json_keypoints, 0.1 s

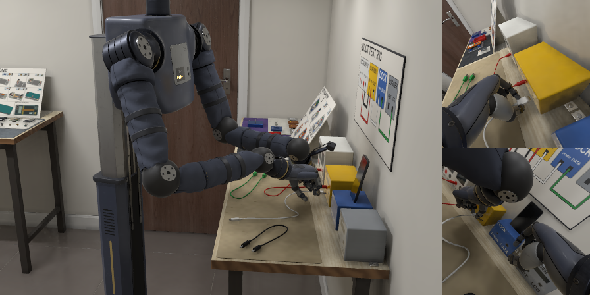R 525 23 113, 31 26 -91, 70 59 40, 10, tips 15 29 124, 15 65 126, 6 43 74, -10 40 66, -21 39 59. L 522 225 47, 32 8 -94, 23 -97 0, 3, tips 18 -34 124, 18 -60 125, 6 -45 63, -10 -43 56, -22 -42 50. Base. Camera 686 -1323 685, -30 90 -30, 95 32 1
{"right": {"points": [487.5, -8.2, 223.2, 514.2, 13.9, 107.3, 535.3, 31.6, 119.5], "thumb": [14.9, 29.0, 124.4], "index": [15.3, 64.9, 125.6], "middle": [6.2, 43.4, 74.1], "ring": [-9.8, 40.5, 66.4], "little": [-21.2, 39.2, 59.4]}, "left": {"points": [483.7, 215.2, 160.2, 525.0, 213.5, 46.9, 519.7, 236.1, 47.0], "thumb": [18.3, -34.0, 124.0], "index": [18.1, -59.9, 125.1], "middle": [6.5, -44.6, 62.6], "ring": [-10.0, -43.1, 55.5], "little": [-22.1, -42.0, 50.4]}, "base": [0.0, 0.0, 0.000]}

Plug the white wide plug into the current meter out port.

{"right": {"points": [487.5, -8.1, 223.1, 514.1, 13.9, 107.2, 535.4, 31.7, 119.4], "thumb": [14.9, 28.5, 124.4], "index": [15.2, 64.7, 125.5], "middle": [6.1, 43.7, 73.9], "ring": [-9.8, 40.5, 65.9], "little": [-21.0, 39.1, 59.4]}, "left": {"points": [492.7, 216.4, 161.6, 531.6, 216.1, 47.6, 526.9, 235.5, 47.7], "thumb": [21.2, -55.1, 115.9], "index": [19.6, -39.0, 116.2], "middle": [6.5, -44.2, 62.9], "ring": [-10.1, -42.8, 55.6], "little": [-21.6, -41.6, 50.9]}}
